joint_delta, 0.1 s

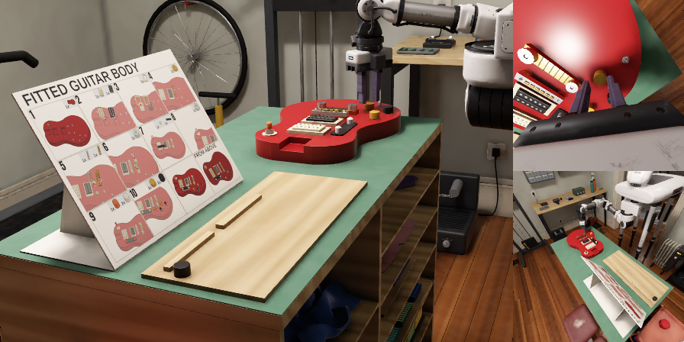R joints 96 102 -75 112 -73 99 53, 583 -268 957, 0 0 -100, -56 -83 0, 31. Torso joints 551. Base. Camera 70 1304 1335, 45 -83 -32, -89 -46 -5

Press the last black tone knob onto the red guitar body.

R481522523534535500561504 B500500500
